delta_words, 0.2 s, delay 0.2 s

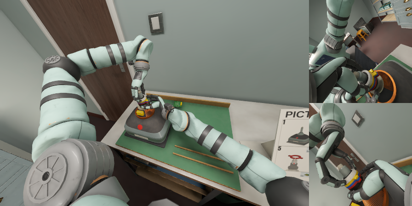R -96 311 375, -98 0 18, 18 0 98, 35, tips 13 7 104, 13 72 105, 5 36 62. L -107 278 375, 0 100 0, 31 0 95, 35, tips 9 -15 104, 20 -63 105, 6 -63 105. Base. Head 44 32. Camera 1291, -10 65 75, 99 15 0

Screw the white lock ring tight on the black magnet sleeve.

R right 0t500500500i500500500m500501500 L up 1 away 1 ccw 9 close 15t505477494i499511498m500513496 B500500500 E500500
